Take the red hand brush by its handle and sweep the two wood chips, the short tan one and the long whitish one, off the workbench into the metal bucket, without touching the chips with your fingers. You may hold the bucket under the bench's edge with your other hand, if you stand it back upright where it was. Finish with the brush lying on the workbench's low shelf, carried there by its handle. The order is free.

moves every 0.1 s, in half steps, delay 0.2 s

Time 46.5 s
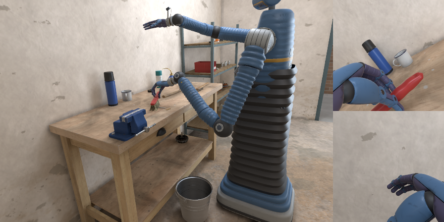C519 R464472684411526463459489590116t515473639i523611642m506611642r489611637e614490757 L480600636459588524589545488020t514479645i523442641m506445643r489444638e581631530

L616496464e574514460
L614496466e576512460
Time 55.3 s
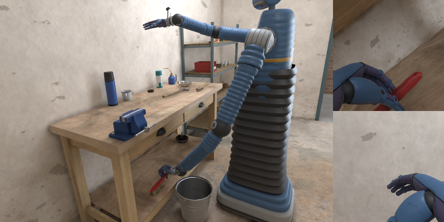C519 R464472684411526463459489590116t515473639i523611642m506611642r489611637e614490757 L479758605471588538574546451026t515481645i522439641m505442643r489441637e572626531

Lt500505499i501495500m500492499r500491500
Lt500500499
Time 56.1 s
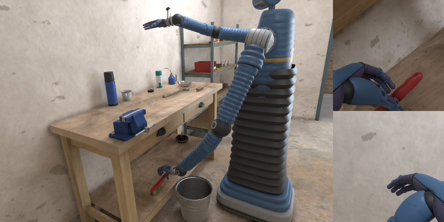C519 R464472684411526463459489590116t515473639i523611642m506611642r489611637e614490757 L479758604471588538574546451046t515489644i523428642m506428642r489428637e572626529

L525436475500500498500t500505499i500495500m500495500r500495500e537492408
L534436468498500496500t500504499i500497500m500497500r500497500
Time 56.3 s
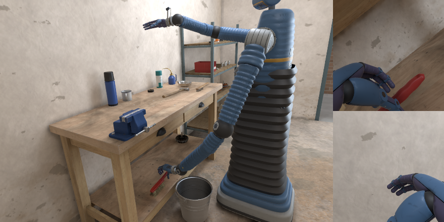C519 R464472684411526462459489590116t515473639i523611642m506611642r489611637e614490757 L481753602472588538574545451050t515491644i523426642m506426642r489425637e575625520

L544438462494500494500t500506499i500495500m500495500r500494500
L558446457487498489500t500503500i500498500m500498500r500498500
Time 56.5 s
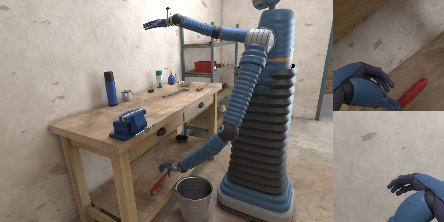C519 R464472684411526463459489590116t515473639i523611642m506611642r489611637e614490757 L484747599473589537575544450056t515494644i523423642m506423642r489422637e581625510

L570454454483498485500t500505499i500495500m500495500r500495500
L577460450481498481500t500502500i500498500m500498500r500498500
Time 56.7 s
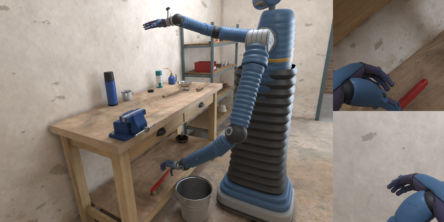C519 R464472684411526463459489590116t515473639i523611642m506611642r489611637e614490757 L490742594476591533577538449061t515497643i523421642m506421642r489420637e592625502

L579462446481498481500t500505499i500495500m500495500r500495500
L577466446479498481500t500503499i500498500m500498500r500498500
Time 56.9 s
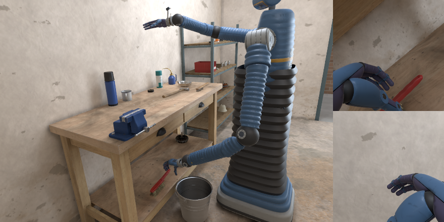C519 R464472684411526463459489590116t515473639i523611642m506611642r489611637e614490757 L498738589482595526579529447065t515499643i523418642m506418642r489418637e606628499

L571468448479498483500t500505499i500495500m500495500r500495500
L560474459483498485500t500503499i500498500m500498500r500498500
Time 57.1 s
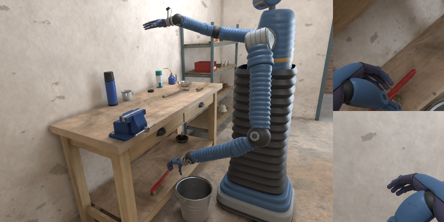C519 R464472684411526462459489590116t515473639i523611642m506611642r489611637e614490757 L509734581490598517582518445070t515501643i523416642m506416642r489415637e620629499

L543480472489498489500t500505499i500495500m500495500r500495500
L525486483494498492500t500507500i500493500m500493500r500493500
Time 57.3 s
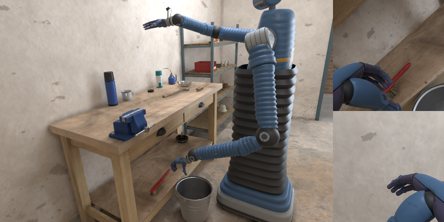C519 R464472684411526462459489590116t515473639i523611642m506611642r489611637e614490757 L514732577494599513583512445074t515503642i523414642m506414642r489413637e628629498

L514494493496500496500t500509501i500493500m500493500r500493500
hold
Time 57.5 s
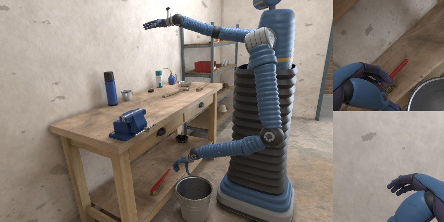C519 R464472684411526463459489590116t515473639i523611642m506611642r489611637e614490757 L517731575497599510584508446081t515506642i523410642m506410642r489410638e631628497

L500496502t500504501
Lt500501501
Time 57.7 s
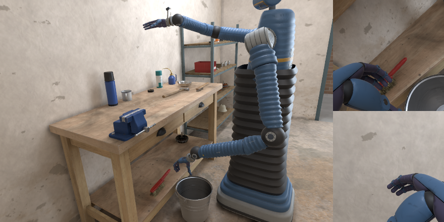C519 R464472684411526463459489590116t515473639i523611642m506611642r489611637e614490757 L517731574498600509583507445090t515511643i523407642m506407642r489406637e631628497

hold
hold
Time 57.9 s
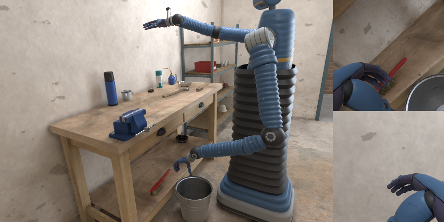C519 R464472684411526463459489590116t515473639i523611642m506611642r489611637e614490757 L517731575498600509583507445091t515512644i523407642m506406642r489406637e631628497

hold
hold
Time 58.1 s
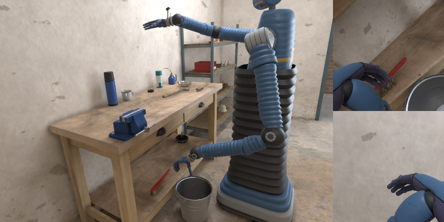C519 R464472684411526463459489590116t515473639i523611642m506611642r489611637e614490757 L517731575498600509583507445091t515512644i523407642m506406642r489406637e631628497

hold
hold
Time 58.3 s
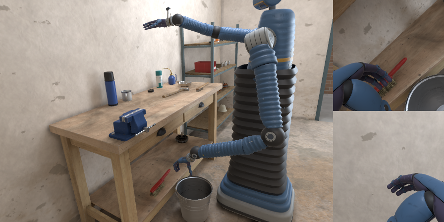C519 R464472684411526463459489590116t515473639i523611642m506611642r489611637e614490757 L517731575498600509583507445091t515512644i523407642m506406642r489406637e631628497

hold
hold
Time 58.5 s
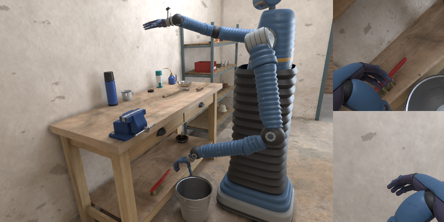C519 R464472684411526463459489590116t515473639i523611642m506611642r489611637e614490757 L517731575498600509583507445091t515512644i523407642m506406642r489406637e631628497

hold
hold
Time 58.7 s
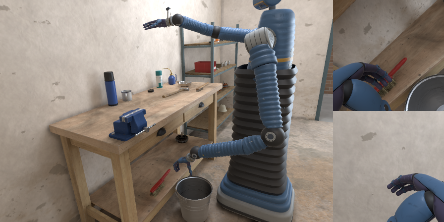C519 R464472684411526463459489590116t515473639i523611642m506611642r489611637e614490757 L517731575498600509583507445091t515512644i523407642m506406642r489406637e631628497

done
